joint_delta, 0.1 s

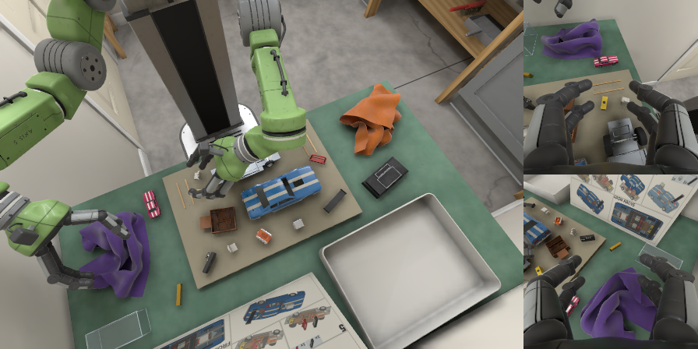R joints 35 -19 72 60 81 -112 66, 559 -319 147, 60 43 -67, 58 -81 0, 83, tips 18 -49 147, 18 50 147, -18 50 147, -18 -50 147. L joints -15 -7 58 51 92 -118 51, 462 -109 93, -18 -76 -62, -97 23 0, 52, tips 18 33 146, 18 -35 147, -18 -33 147, -18 34 147. Torso joints 738. Base. Camera 709 -37 643, -33 11 -94, 40 91 -3

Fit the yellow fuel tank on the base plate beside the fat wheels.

R501499501501502499500501t500500500i500500500m500500500r500500500 L466570471449484487485478t500488500i500512500m500512500r500488500 B500500500
